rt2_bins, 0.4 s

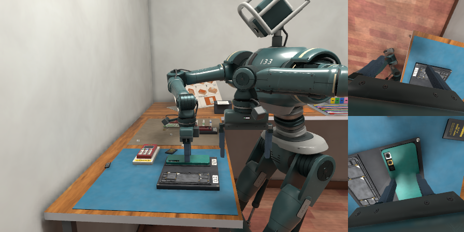R 416 1 40, -1 0 -100, -42 -91 0, 54. L 360 298 149, 0 0 -100, 90 -43 0, 110. Base. Camera 756 898 429, -30 -92 -23, -95 32 -4

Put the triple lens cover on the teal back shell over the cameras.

0 128 128 173 128 128 128 131 128 128 128 128 128 128 0 128 128 128
